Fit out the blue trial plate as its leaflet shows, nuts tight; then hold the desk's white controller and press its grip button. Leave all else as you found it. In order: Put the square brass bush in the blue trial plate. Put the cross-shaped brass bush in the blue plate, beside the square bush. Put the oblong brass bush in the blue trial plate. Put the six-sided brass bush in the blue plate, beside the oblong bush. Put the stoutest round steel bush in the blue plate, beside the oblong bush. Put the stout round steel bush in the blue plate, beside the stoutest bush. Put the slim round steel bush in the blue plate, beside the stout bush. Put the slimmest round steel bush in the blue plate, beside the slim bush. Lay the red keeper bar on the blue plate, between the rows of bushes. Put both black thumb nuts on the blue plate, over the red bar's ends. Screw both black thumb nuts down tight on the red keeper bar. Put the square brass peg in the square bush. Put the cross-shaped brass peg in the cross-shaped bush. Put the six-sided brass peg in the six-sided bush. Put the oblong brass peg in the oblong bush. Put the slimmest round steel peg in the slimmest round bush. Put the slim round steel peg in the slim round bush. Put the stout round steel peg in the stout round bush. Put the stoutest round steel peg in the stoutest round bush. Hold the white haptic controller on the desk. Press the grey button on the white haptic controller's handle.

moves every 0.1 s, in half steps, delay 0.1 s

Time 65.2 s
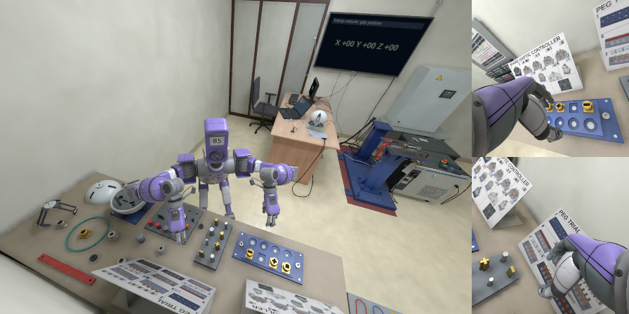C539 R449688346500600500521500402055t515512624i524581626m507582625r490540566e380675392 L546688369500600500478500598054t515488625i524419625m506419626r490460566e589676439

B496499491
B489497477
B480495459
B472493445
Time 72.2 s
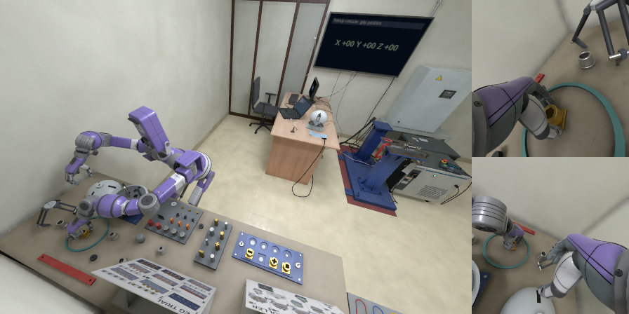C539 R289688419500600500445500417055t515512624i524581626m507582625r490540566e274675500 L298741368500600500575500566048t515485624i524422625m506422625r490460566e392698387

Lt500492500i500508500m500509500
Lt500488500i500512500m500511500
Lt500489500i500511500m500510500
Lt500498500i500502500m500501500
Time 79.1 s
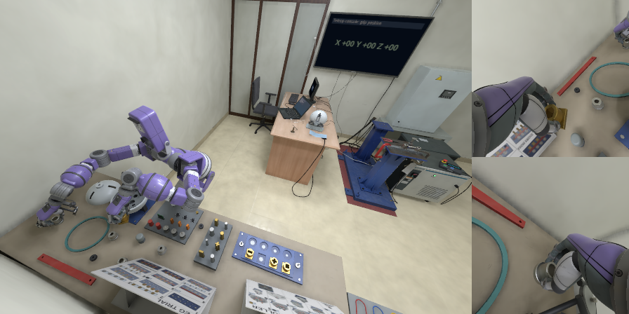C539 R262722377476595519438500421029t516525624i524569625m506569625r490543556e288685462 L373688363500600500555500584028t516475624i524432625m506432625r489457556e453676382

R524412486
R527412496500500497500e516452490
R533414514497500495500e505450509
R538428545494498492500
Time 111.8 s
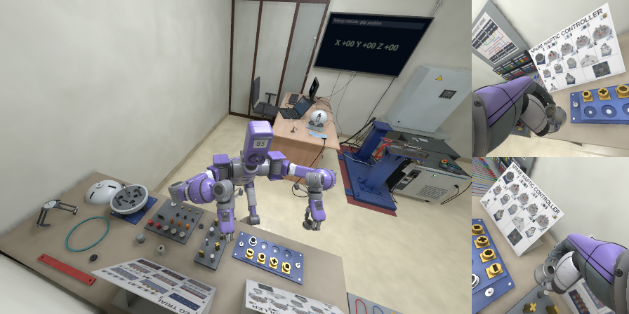C539 R503688346500600500518500402028t514524624i524568625m507568625r490543556e437677393 L601688364500600500482500598028t515475624i524431625m506431625r490457556e647675434

B500510505
B501507504
hold
hold
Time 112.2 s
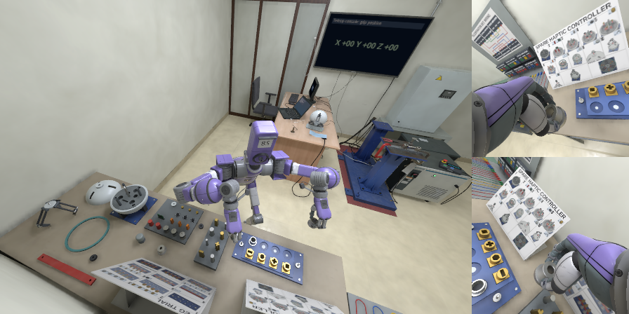C539 R508688347500600500519500402029t516524624i524568625m507567625r490543556e441677393 L606688366500600500481500598028t515475624i524431625m506431625r490457556e651675436

hold
hold
hold
hold
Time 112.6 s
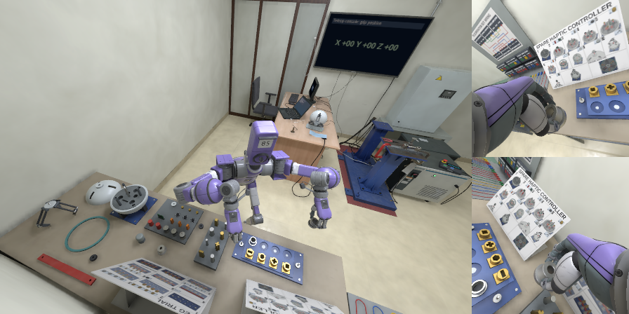C539 R508688347500600500519500402028t516524624i524568625m507567625r490543556e441677393 L606688366500600500481500598028t515475624i524431625m506431625r490457556e650675435

hold
L483508499
L463520495
L440534491
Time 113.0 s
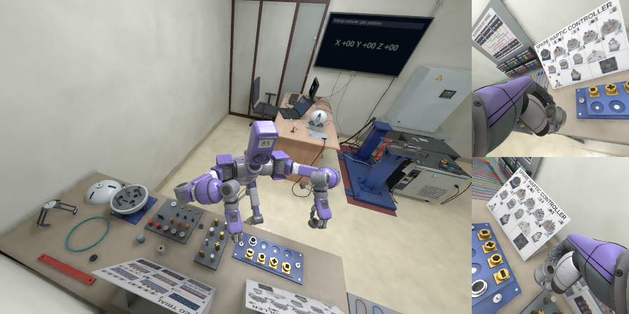C539 R508688347500600500519500402028t516524624i524568625m507567625r490543556e441677393 L604689366500600500480500598028t515475624i524431625m506431625r490457556e650676434

L424542489
L412550490
L408552489e459502446
L407554487501500498500
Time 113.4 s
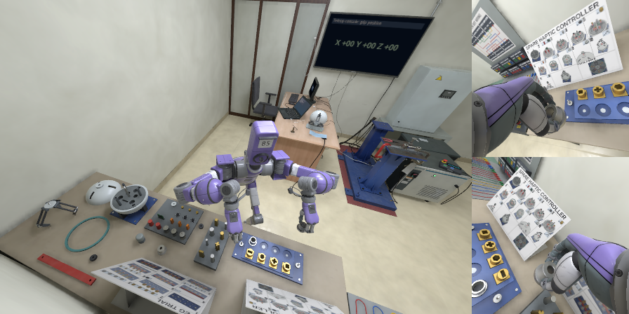C539 R508688347500600500519500402028t516524624i524568625m507567625r490543556e441677393 L589699364500600500480500598028t515475624i524431625m506431625r490457556e643677424

L407552487
L407554487
Rt501521494m499491497 L407552487
L407554487e435512446
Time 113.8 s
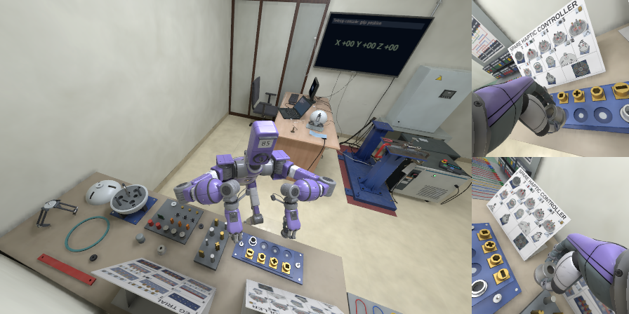C539 R508688346500600500519500402028t516524624i524568625m507567625r490543556e441677393 L567711361501600501480499598028t515475624i524431625m506431625r490457556e631680411

L408554489
L427558491
L448562493
L473560495
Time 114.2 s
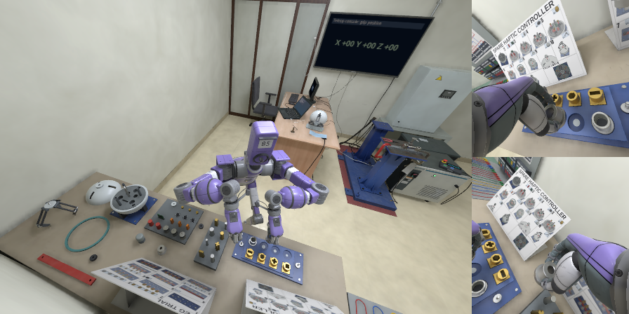C539 R508688346500600500519500402028t515524624i524568625m506567625r490543556e441677393 L553721359501600501480499598028t516475624i524431625m506432625r490457556e619684403

L490552500
L499546502
L502540501e500518500
L500522500e502504501
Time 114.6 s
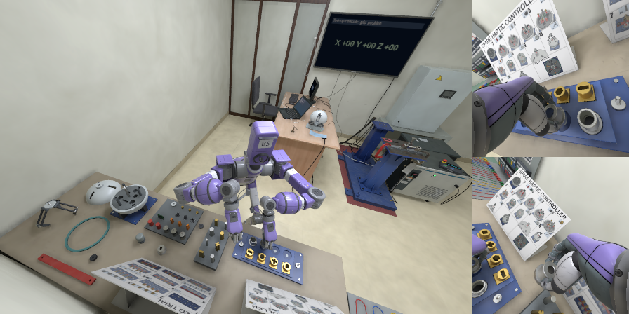C539 R508688347500600500519500402028t515524624i524568625m506567625r490543556e441677393 L551733359501600501480499598028t516475624i524431625m506432625r490457556e619690402

hold
hold
hold
L503506500501500498500
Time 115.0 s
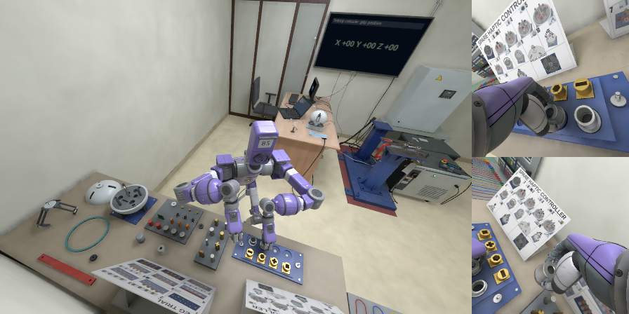C539 R508688347500600500519500402028t515524624i524568625m506567625r490543556e441677393 L551735358501600501480499598028t516475624i524431625m506432625r490457556e619690402

L503512500
L501514498t501479493
L500512500
L500512500500498500500
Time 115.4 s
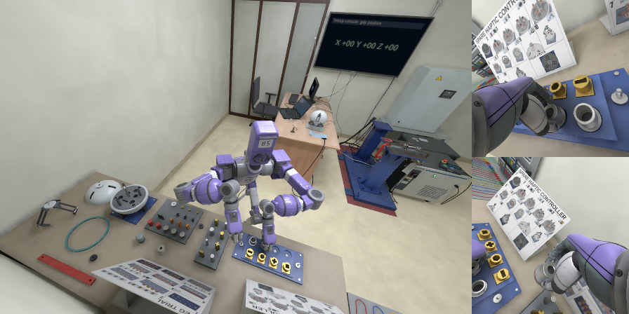C539 R508688346500600500519500402028t515524624i524568625m506567625r490543556e441677393 L551737358501600501480499598028t516474624i524431625m506431625r490457556e619691402

L500512500
L503510500
hold
hold
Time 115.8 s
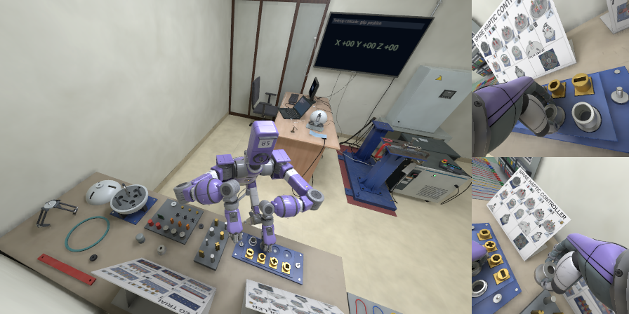C539 R508688347500600500519500402028t515524624i524568625m506567625r490543556e441677393 L551739358501600501480499598028t515474624i524431625m506431625r490457556e619692402

hold
L500502500500502500500t501490498i499505499m500505499
Lt500501500i500501500m500501500
Li500499500m500499500
L500500500t500501500i500498500m500498500
L500482503t500501500i500497500m500497500
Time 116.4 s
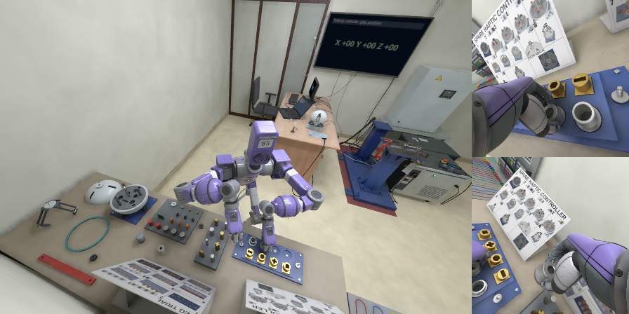C539 R508688347500600500519500402028t515524624i524568625m506567625r490543556e441677393 L551739358501600501480499598032t515477624i524430625m506430625r490457556e619692402

L502460501t500502500i500497500m500497500
L503442500t500507500i500493500m500494500r500502504
L510436500t500504500i500497500m500498500r500501505
L527434505t500508500i500493500m500493500r500501505e520464514
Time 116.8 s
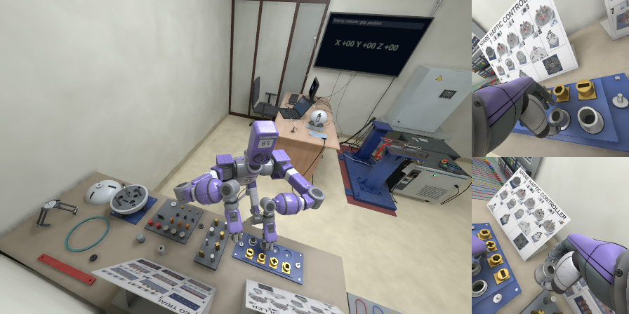C539 R508688347500600500519500402028t515524624i524568625m506567625r490543556e441677393 L552727358501600501480499598042t515482624i524424625m507425625r490458560e619687403

L549434507t500506500m500494500r500501506e538460526
L569438511
R504500501 L584438512r500501504
R519510503500496500500 L591440513
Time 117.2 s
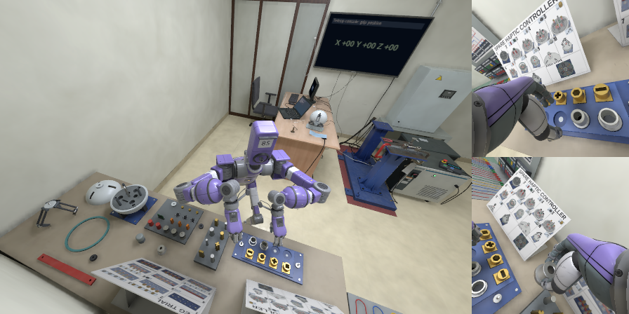C539 R508688347500600500519500402028t515524624i524568625m506567625r490543556e441677393 L565716360501600501480499598053t515487624i524419625m507419625r490459565e630681410

R537520505500494500500 L592438511
R562532507500490500500 L592438511500500500500r500500501
R579540508500486500500 L591440513499500502500e553482562
R590550510500484500500 L591440513e547480562
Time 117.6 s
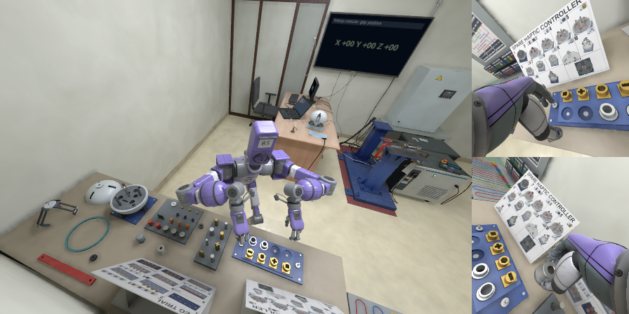C539 R520694348500600500526500403028t515524624i524568625m506567625r490543556e447679388 L583703362501600500481500598053t515487624i524419625m507419625r490460566e642678422

R592552511499484502500 L589440512
R593552513500482500500 L584444512
R596552512500482500500e562516469 L578446510
R595550511500484500500e565516471 L559460507
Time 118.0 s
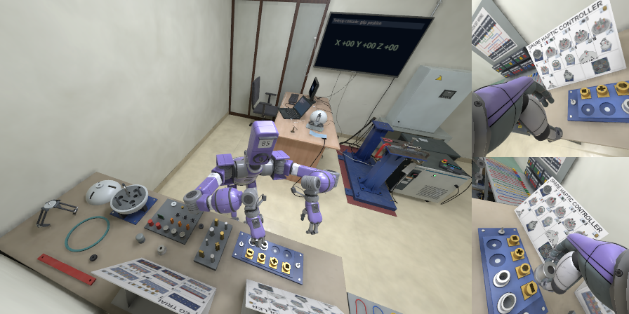C539 R539705350500600500538500407028t515524624i524568625m506567625r490543556e459682381 L601692365500600500481500598053t515487624i524419625m507419625r490459566e649676432

R595552511500484500500e569518474 L542472506
R596552509498484499500e568518478 L522486502500498500500
R590552510498484499500
R576558509500486500500 L500500500
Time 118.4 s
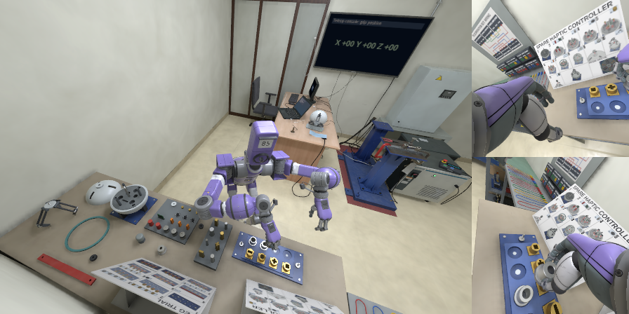C539 R560718352499600499549500413028t515524624i524568625m506567625r490543556e473686377 L606688365500600500480500598053t515487624i524419625m507419625r490459566e650675435

R556564508500490500500
R532560503498494499500
R512556502
R500548500
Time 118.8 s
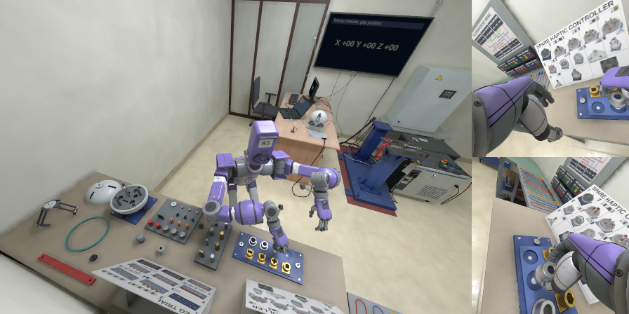C539 R566729353499600499552500415028t515524624i524568625m506567625r490543556e479693375 L606688365500600500480500598053t515487624i524419625m507419625r490459566e650675435

R500538500
R500522500
R500506500e496498499
hold
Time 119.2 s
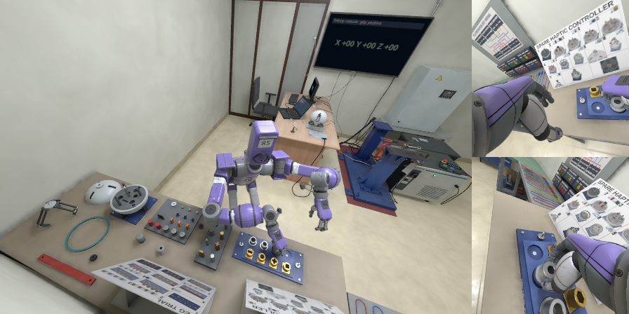C539 R566734353499600499552499415028t515524624i524568625m506567625r490543556e478696375 L606688365500600500480500598053t515487624i524419625m507419625r490459566e650675435

hold
hold
hold
R500506500
R500512500
